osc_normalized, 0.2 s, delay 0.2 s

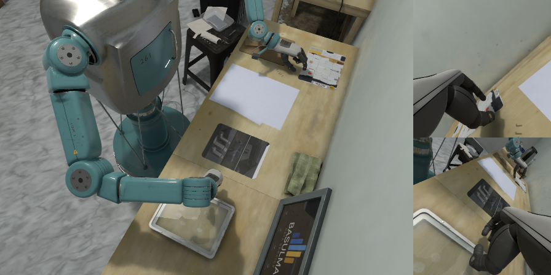R 521 -235 44, 5 -15 -99, -6 99 -16, 12, tips 17 28 107, 18 66 108, 7 44 74. L 530 396 33, 57 9 -82, -81 -13 -58, 15, tips 15 -25 124, 15 -68 125, 6 -43 75. Camera 683 -482 942, -27 40 -88, 83 56 -1

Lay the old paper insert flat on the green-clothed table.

[-0.035, -0.090, 0.179, 0.000, 0.000, 0.000, 0.04, 0.001, -0.073, 0.078, -0.003, 0.071, 0.074, 0.000, 0.000, 0.000, -0.072, -0.007, 0.237, 0.000, 0.000, 0.000, 0.49, -0.001, 0.056, 0.000, 0.001, -0.055, 0.000, 0.000, 0.000, 0.000]
